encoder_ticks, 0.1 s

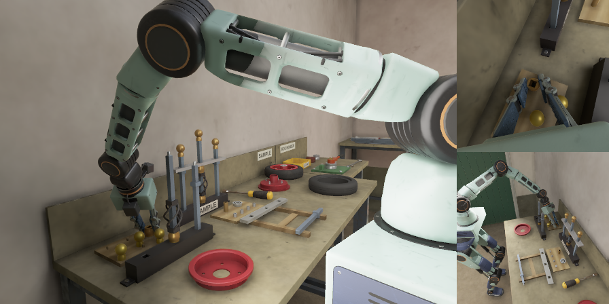R joints -43 66 -37 80 0 29 73, 691 91 35, 41 -40 -82, -70 -72 1, 27. Torso joints 392. Base. Camera -63 459 369, 73 -67 -15, -68 -74 -3
1556,2796,1623,2953,2050,2378,2881,27,392,0,0,2048

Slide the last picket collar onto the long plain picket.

1555,2791,1622,2955,2049,2380,2879,0,392,0,0,2048
